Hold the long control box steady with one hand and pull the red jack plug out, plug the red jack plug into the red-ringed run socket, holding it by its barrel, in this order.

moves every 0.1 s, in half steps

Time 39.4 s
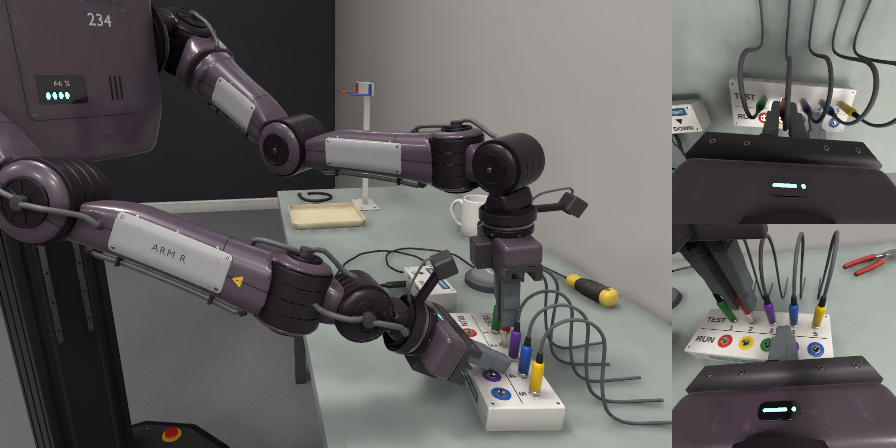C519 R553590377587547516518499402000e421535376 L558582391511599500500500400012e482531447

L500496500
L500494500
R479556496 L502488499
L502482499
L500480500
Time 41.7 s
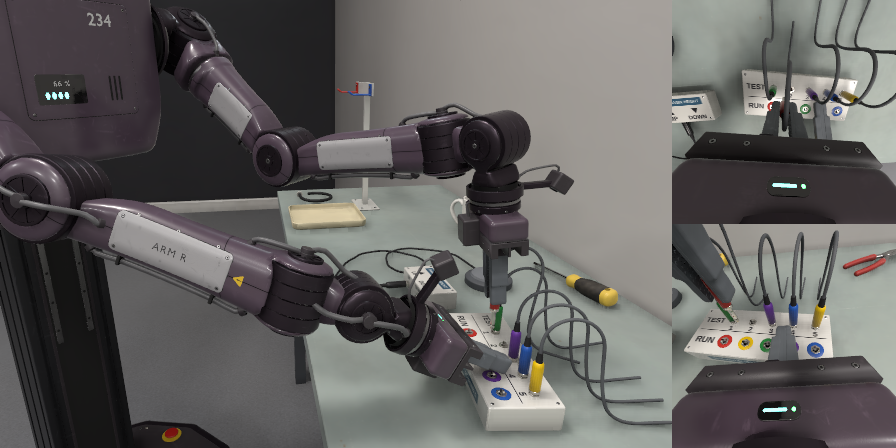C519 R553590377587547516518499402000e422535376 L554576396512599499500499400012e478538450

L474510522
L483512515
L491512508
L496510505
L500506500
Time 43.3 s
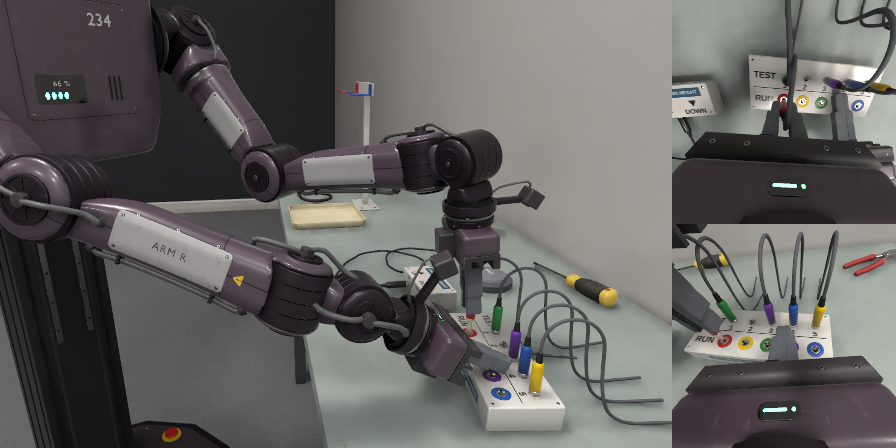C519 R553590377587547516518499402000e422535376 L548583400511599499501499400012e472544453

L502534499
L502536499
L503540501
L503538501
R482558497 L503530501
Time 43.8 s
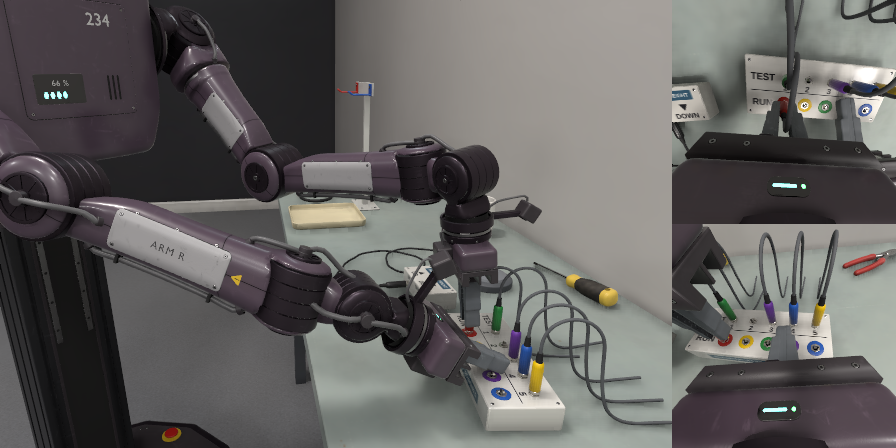C519 R553590377587547516518499402000e422534376 L548588400512599500501500400012e473544454

L503528501
L503514501
L502502499
R482560497 L502498499
hold
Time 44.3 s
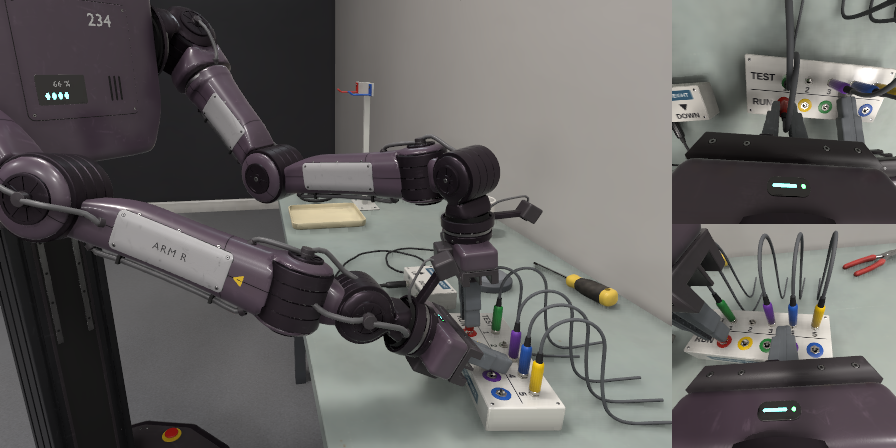C519 R553590377587547516518499402000e422534376 L548588400512599500501500400012e472545454

R476558498
hold
hold
L502498499500500500517
hold
hold
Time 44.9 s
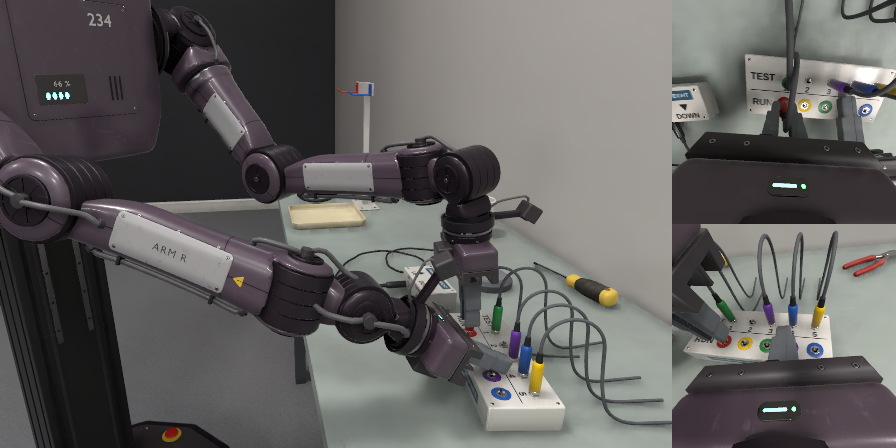C519 R553590377587547516518499402000e422535376 L548588400512599500501500400012e472545454

hold
hold
hold
R478552499 L500502500
R483520498 L500490500499500498500
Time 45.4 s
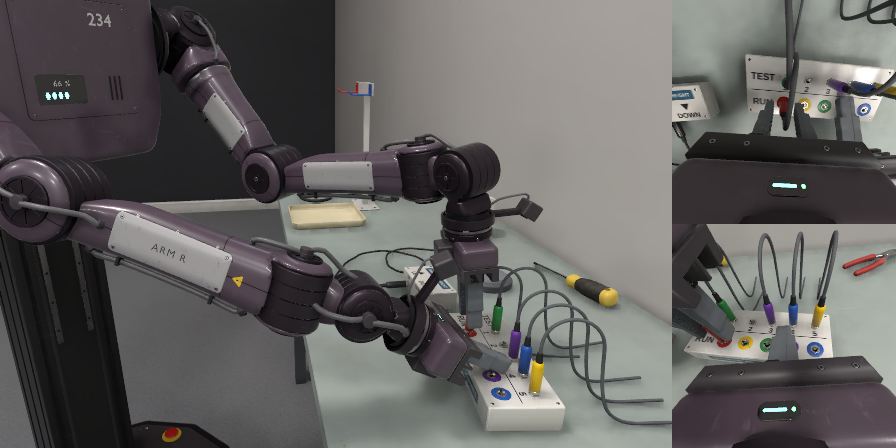C519 R553590377586548516518499402000e421535376 L548587400512599500501500400029e472545454

R485484497 L497476499500500496500
R482460492 L488456500501500490500
R476442486 L478440502501500486500
R460450479 L466434501501500486500
R457458474 L461442500502500487500
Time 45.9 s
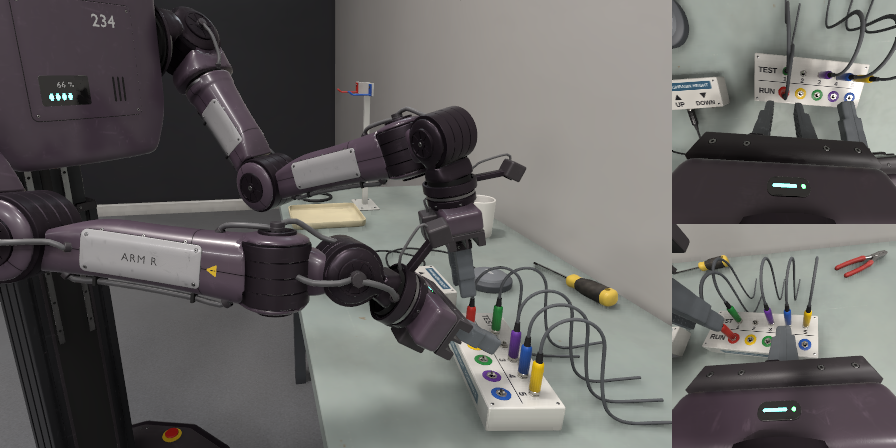C519 R548581374583553515518500402000e412544372 L545575400521598500501500400029e468548456

R456468468 L464458498500500493500
R458476469 L471472498
R473486481 L481486500
hold
hold
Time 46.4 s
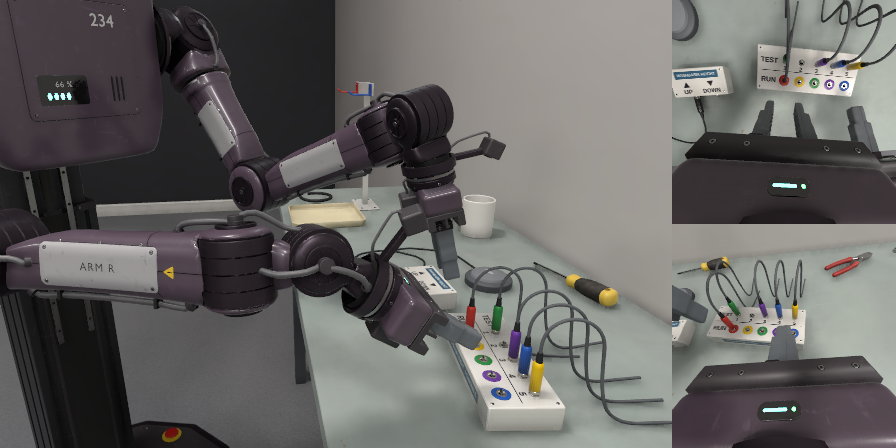C519 R539576368583553515518500402000e405548369 L539568399525597500501500400029e465550456

R498500501
hold
hold
L496498500
L494496501
hold
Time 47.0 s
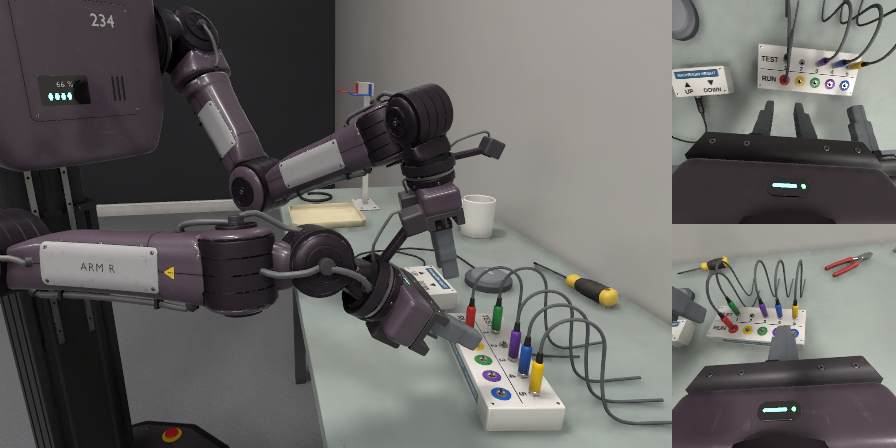C519 R540576368583553515518500402000e405548369 L538568400524597500501500400029e465550456

L497498499
hold
hold
hold
hold
hold
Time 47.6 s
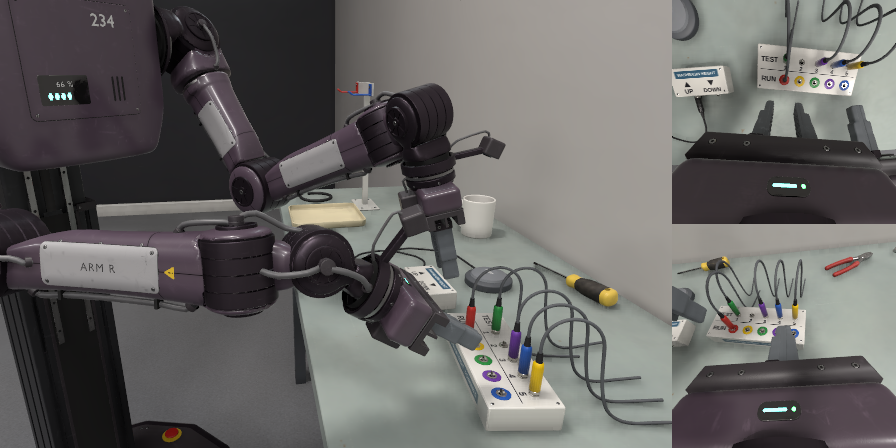C519 R540576368583553515518500402000e405548369 L539568399524597500501500400029e465550456

hold
hold
hold
hold
hold
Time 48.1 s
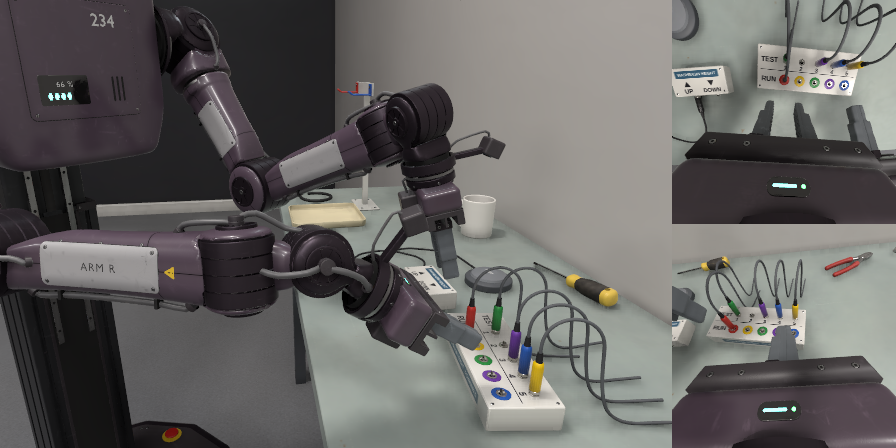C519 R540576368583553515518500402000e405548369 L539568399524597500501500400029e465550456

done
